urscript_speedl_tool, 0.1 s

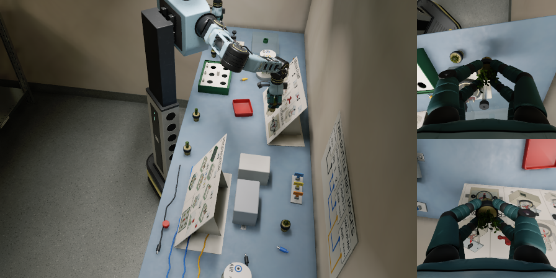R 346 1223 1452, 1 100 -1, -4 1 100, 17, tips 19 -16 131, 19 18 131, -19 19 131, -19 -18 131. L 82 1258 2259, 0 100 0, 27 0 96, 11, tips 19 14 130, 19 -14 130, -19 -13 130, -19 14 129. Base. Camera 1425, 2 71 70, 100 -2 0

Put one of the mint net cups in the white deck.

speedl(in_tool([0.037, 0.231, 0.002, 0.05, 0.05, 0.07]), a=5) # right
rq_move(250) # right
set_thumb([0.000, 0.000, 0.000]) # right
set_index([0.000, 0.000, 0.000]) # right
set_middle([0.000, 0.000, 0.000]) # right
set_ring([0.000, 0.000, 0.000]) # right
speedl(in_tool([0.000, 0.000, 0.000, 0.00, 0.00, 0.00]), a=5) # left
rq_move(255) # left
set_thumb([0.000, 0.000, 0.000]) # left
set_index([0.000, 0.000, 0.000]) # left
set_middle([0.000, 0.000, 0.000]) # left
set_ring([0.000, 0.000, 0.000]) # left
set_base([0.000, 0.000, 0.00])
